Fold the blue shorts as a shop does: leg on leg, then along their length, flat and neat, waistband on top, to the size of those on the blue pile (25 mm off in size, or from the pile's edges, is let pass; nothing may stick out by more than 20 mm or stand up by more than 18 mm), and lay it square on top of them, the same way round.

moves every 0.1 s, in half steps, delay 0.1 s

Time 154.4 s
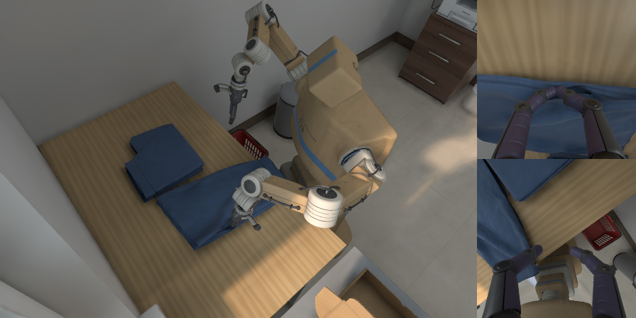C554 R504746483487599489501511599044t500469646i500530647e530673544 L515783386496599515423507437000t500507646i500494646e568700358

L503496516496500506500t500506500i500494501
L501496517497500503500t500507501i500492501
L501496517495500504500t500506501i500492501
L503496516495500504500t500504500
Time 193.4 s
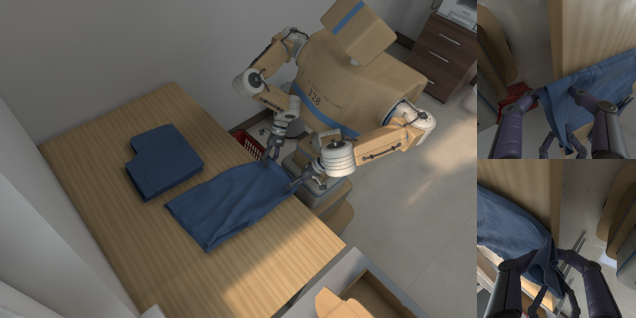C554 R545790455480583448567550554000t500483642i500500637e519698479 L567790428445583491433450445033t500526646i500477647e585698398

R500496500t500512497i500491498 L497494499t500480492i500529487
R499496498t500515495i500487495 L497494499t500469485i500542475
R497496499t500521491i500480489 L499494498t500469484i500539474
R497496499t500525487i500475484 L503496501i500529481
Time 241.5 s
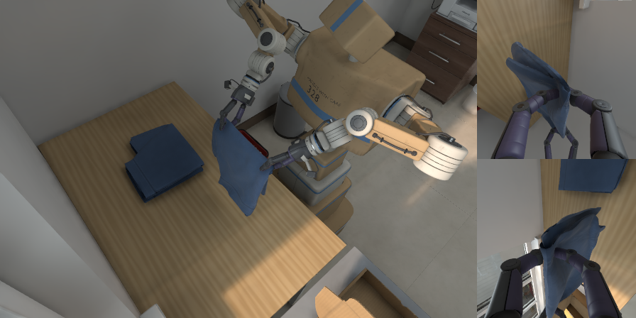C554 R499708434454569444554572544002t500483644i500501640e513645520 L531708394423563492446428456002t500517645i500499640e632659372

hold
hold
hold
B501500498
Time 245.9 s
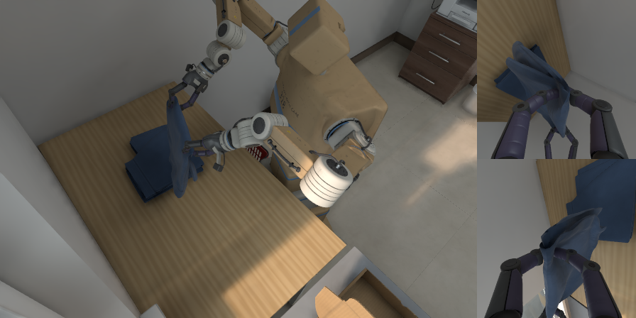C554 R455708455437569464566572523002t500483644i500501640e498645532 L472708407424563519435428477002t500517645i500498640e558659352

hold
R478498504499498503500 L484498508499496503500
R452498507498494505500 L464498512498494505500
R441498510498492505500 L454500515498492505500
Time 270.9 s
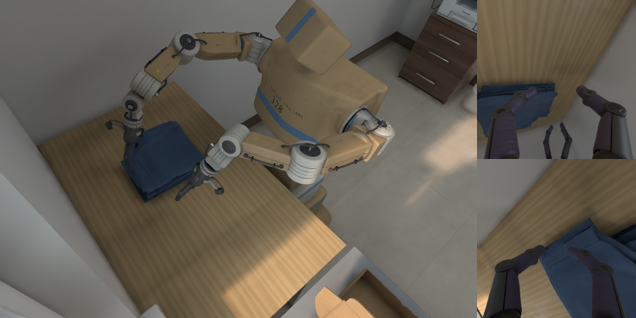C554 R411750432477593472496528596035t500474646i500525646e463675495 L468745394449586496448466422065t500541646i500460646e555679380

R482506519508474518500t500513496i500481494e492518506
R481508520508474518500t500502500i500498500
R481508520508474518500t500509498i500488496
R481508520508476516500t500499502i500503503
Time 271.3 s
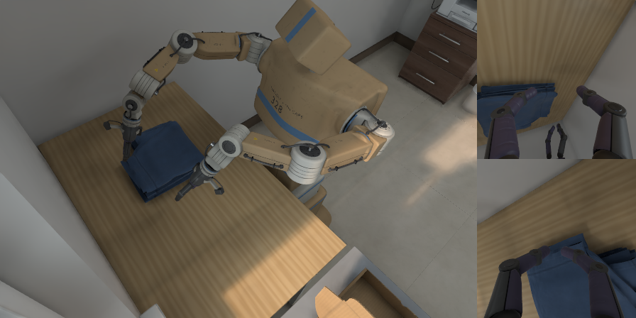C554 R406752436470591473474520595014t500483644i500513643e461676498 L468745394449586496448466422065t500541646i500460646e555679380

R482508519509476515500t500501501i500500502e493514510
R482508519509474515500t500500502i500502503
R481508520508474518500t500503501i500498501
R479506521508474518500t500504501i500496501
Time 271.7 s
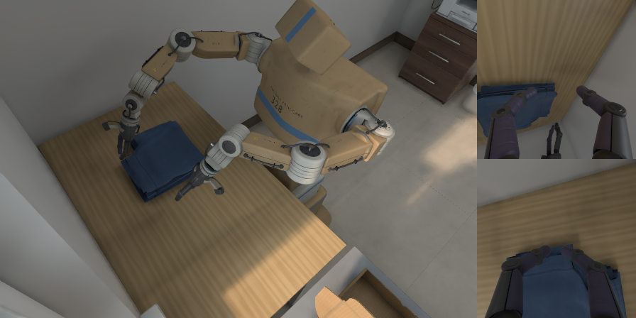C554 R401755440465589472455510589015t500483645i500515646e459678502 L468745394449586496448466422065t500541646i500460646e555679380

R483506516508478516500t500505500i500496500e492518512
R487514510504486509500t500504499i500494498
R492522502t500513494i500481491
R494524496t500505500i500496500
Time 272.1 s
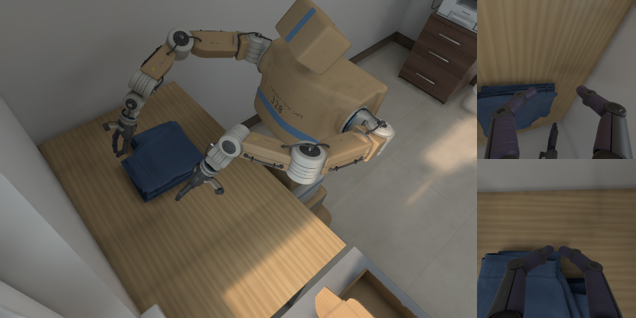C554 R396758443460587471441500581006t500488646i500511646e457680506 L468745394449586496448466422065t500541646i500460646e555679380

R497522495i500500502
R497524497i500500503
R497520497t500502499i500497499
R499512498t500512494i500483491
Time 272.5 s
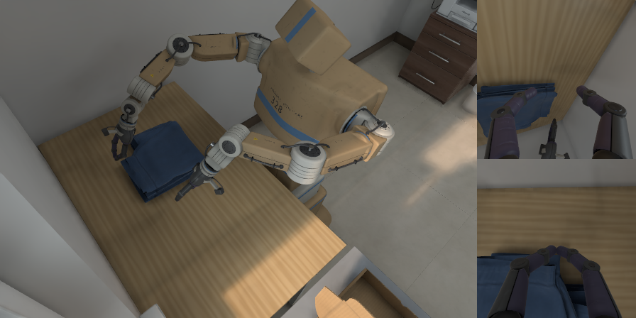C554 R394763442460587470441500581000t500492646i500507647e457684503 L468745393449586496448466422065t500541646i500460646e555679380

Rt500523487i500468479
Rt500518491i500475486
Rt500510495i500485492
Rt500503499i500495498
R505498502501500502500t500500499i500498499
R506498499t500500499i500499499
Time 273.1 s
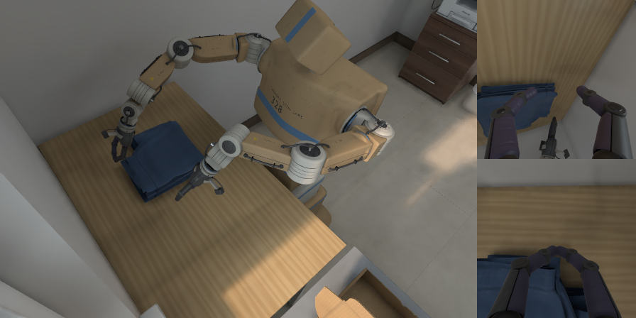C554 R394765442460587470441500581000t500494645i500505646e458686502 L468745394449586496448466422065t500541646i500460646e555679380

R508500494502500499500t500497499i500502500
R509500491503500497500t500493500i500508501
R509500491503500497500t500492501i500509501
R511500490503500497500t500491501i500510501
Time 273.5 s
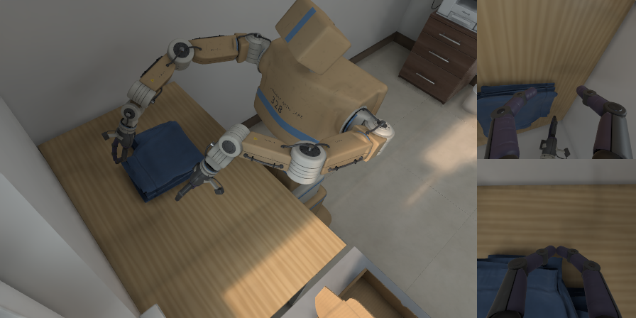C554 R395766440461587471441500581002t500490645i500508646e458687500 L468745394449586496448466422065t500541646i500460646e555679380

R511502490503500497500t500495500
R509502491503500497500t500495500i500506500
R509502491503500497500
R511502490503500497500t500495501i500505500
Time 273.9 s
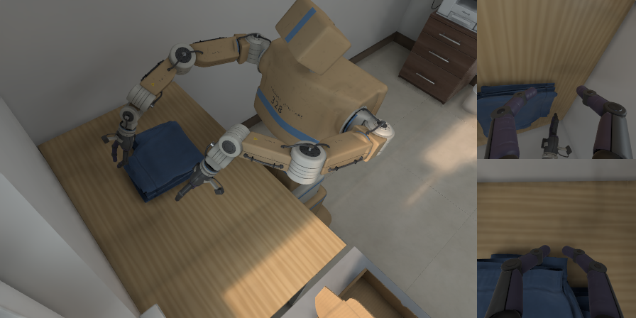C554 R396767438463589473441500581020t500481646i500518647e460688495 L468745394449586496448466422065t500541646i500460646e555679380

R511502490503500497500t500497500
R512502492503500497500t500496500i500505500
R512502492503500497500t500497500
R512502492503500497500t500495500i500505500
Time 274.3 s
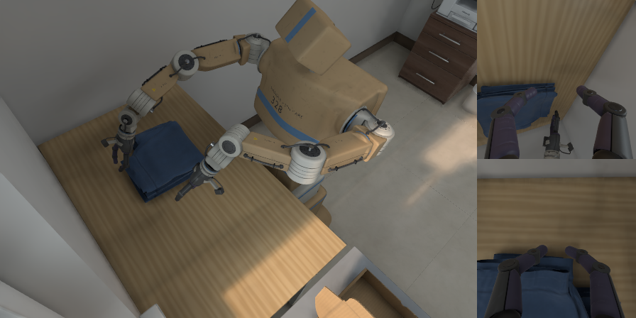C554 R397769436466591475441500580029t500477646i500522647e463691490 L468745394449586496448466422065t500541646i500460646e555679380

R512500492504500498500
R512502492504502498500t500495500i500506500
R512500492503502497500t500496500
R513500494t500495500i500506500
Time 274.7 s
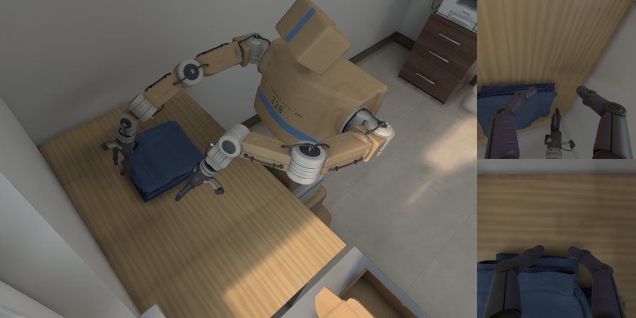C554 R398770434468592477441499581039t500472646i500527647e467695483 L468745394449586496448466422065t500541646i500460646e555679380

R511502499
R511506504t500495500i500505500
R509508505
R509506505t500495500i500505500
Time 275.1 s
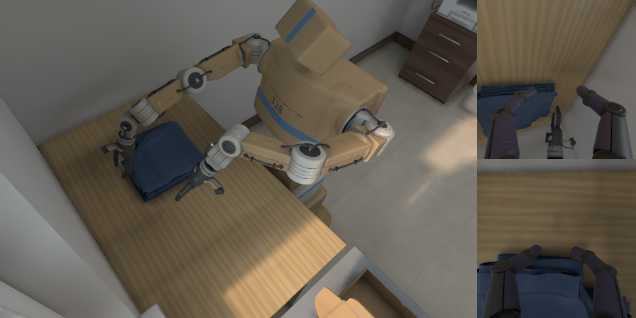C554 R399771432469593478441500581050t500467646i500533647e469698480 L468745394449586496448466422065t500541646i500460646e555679380

R509506505
R509504505t500495500i500505500
R509506505
R509506505t500495500i500505500
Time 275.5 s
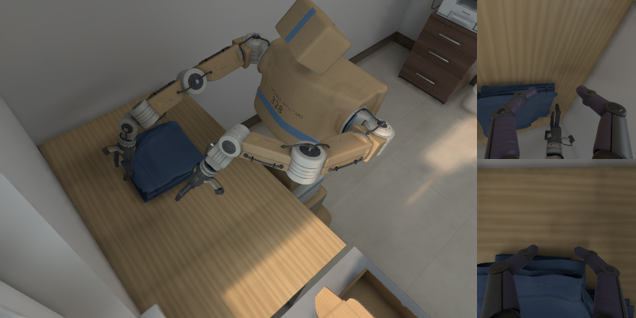C554 R399773432469593478441500581060t500461646i500538647e469699480 L468745394449586496448466422065t500541646i500460646e555679380

R509506505
R510504507e502510499
R513498509e498500501
R517496512e493492508
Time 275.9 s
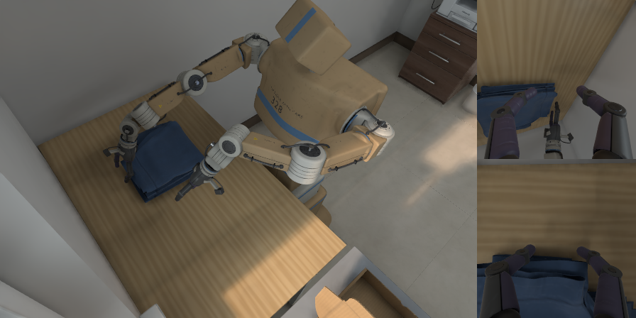C554 R399776432469593478441500581069t500457646i500542647e469701480 L468745394449586496448466422065t500541646i500460646e555679380

R517496512
R517496512
R518496509
R518494509
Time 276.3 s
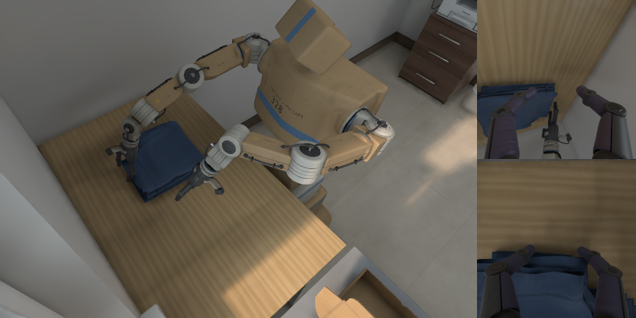C554 R401776434469592478441500581069t500457646i500542647e466698484 L468745394449586496448466422065t500541646i500460646e555679380

R516494510
R517496512
R516496510
R512496508
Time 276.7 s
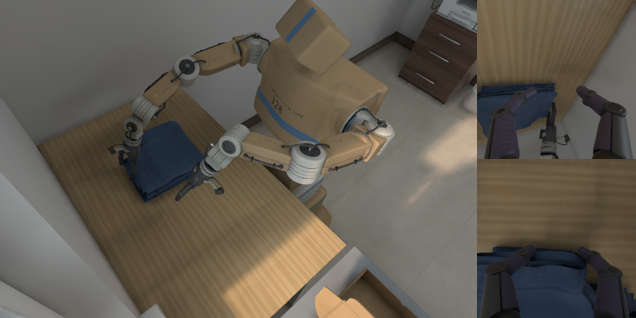C554 R403775435469592478441499581069t500457646i500542647e463694489 L468745394449586496448466422065t500541646i500460646e555679380

hold
hold
hold
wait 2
R508494503
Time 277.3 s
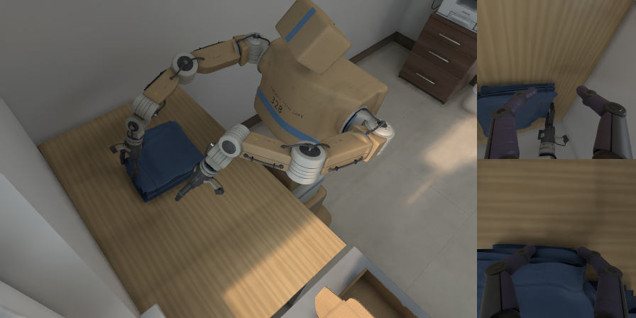C554 R404775436469593478441500581069t500457646i500542647e462694491 L468745394449586496448466422065t500541646i500460646e555679380

hold
hold
hold
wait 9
R499496498
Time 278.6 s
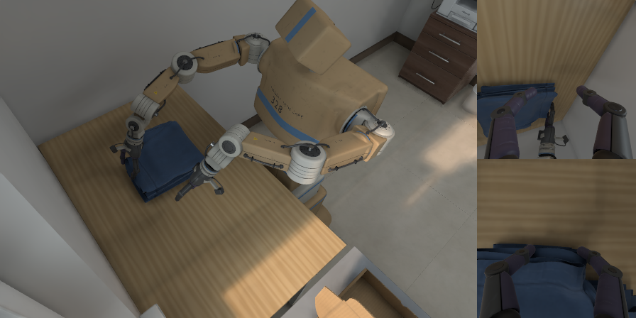C554 R404775436469593478441500581069t500457646i500542647e462693491 L468745394449586496448466422065t500541646i500460646e555679380

R493496494
R490496493502500499500
R492488493500498500500e538536443
R499470494e521510470
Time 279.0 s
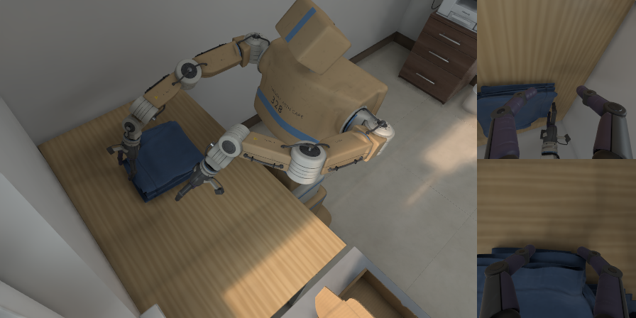C554 R402775435470593479441500581069t500457646i500542647e465696486 L468745394449586496448466422065t500541646i500460646e555679380

R505458502e497476503
R509454509e490466516
R510454508e492468512
R510454507
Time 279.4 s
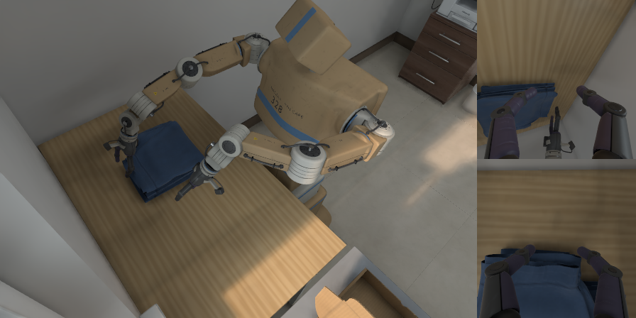C554 R401767434470593478441500580069t500457646i500542647e466693484 L468745394449586496448466422065t500541646i500460646e555679380

R510456507
R509470505
R509488505
hold
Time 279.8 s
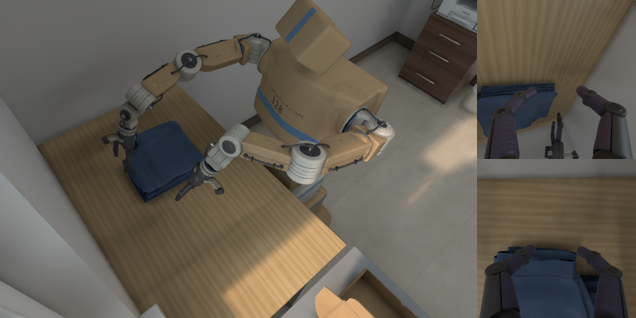C554 R402761434470593478441500580069t500457646i500542647e465687486 L468745394449586496448466422065t500541646i500460646e555679380

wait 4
R508498503
hold
hold
hold
R520486515t500499500i500501500
R533472524
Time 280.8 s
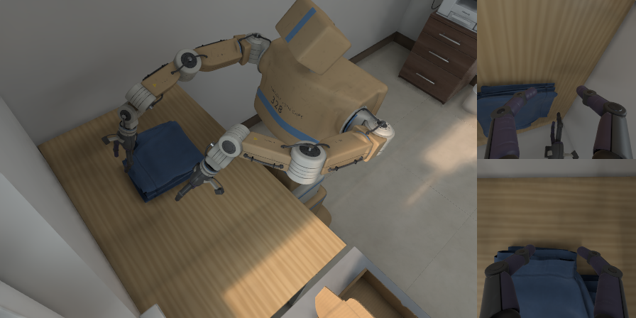C554 R402761434470593478441500580069t500457646i500542647e465687487 L468745394449586496448466422065t500541646i500460646e555679380

R540464530498500501500
R539466528498500501500t500499500i500502500
R539464526
R537466523500500500500t500499500
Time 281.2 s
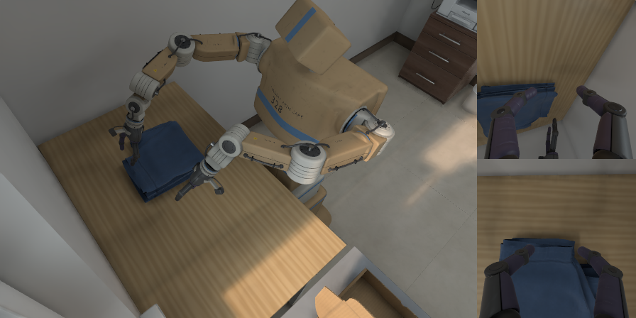C554 R408755440469592477441500581071t500456646i500543647e459680501 L468745394449586496448466422065t500541646i500460646e555679380

R536466525t500499500
R536468525498500501500t500499500i500501500
R536468525t500499500
R532468522501500502500
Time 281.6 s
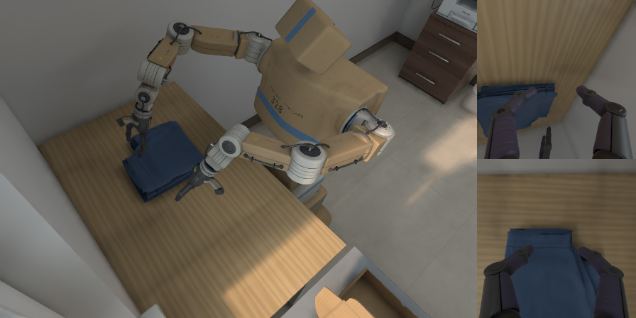C554 R415748445468592476441500581073t500455646i500544647e457675511 L468745393449586496448466422065t500541646i500460646e555679380

R522480514
R511490504500500500500
hold
hold
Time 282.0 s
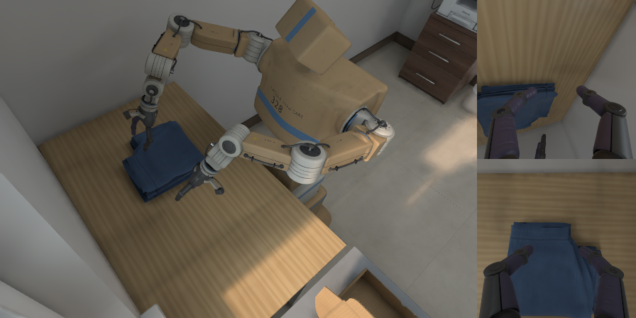C554 R419744448467591476441500581074t500454646i500545647e457673516 L468745394449586496448466422065t500541646i500460646e555679380

hold
hold
R502496499
R501496497
hold
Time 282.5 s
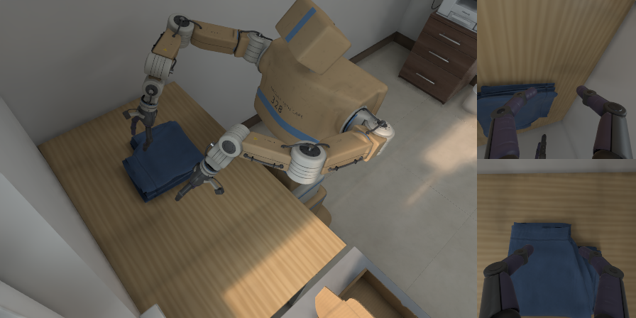C554 R419744448467591476441500581074t500454646i500545647e457673515 L468745394449586496448466422065t500541646i500460646e555679380

hold
hold
R518492511t500498500i500502500
R533488524t500497500i500503500
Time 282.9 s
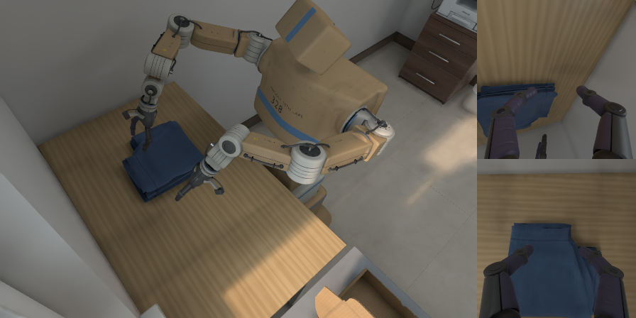C554 R419744448467591476441500581074t500454646i500545647e457673515 L468745394449586496448466422065t500541646i500460646e555679380

R540484530
R540486530t500497500i500503500e505480526
R540486530e506478523
R541486527t500498500i500503500e506480523
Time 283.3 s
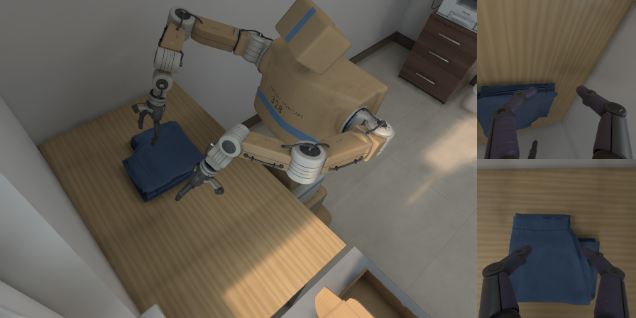C554 R427742454467591476441500581081t500451646i500548647e458670522 L468745394449586496448466422065t500541646i500460646e555679380

R539486528e508478523
R537488527e511476519
R525490517
hold
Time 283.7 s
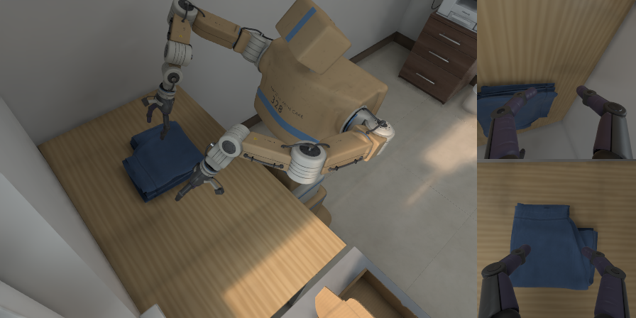C554 R434739460467591476441500581084t500449646i500550647e459665528 L468745394449586496448466422065t500541646i500460646e555679380

hold
hold
R525492517502502495500t500498500i500502500 L538490502500502496500t500503500i500497500
R546488534503504492500t500497500i500503500e513478518 L575484505501504493500t500506500i500494500
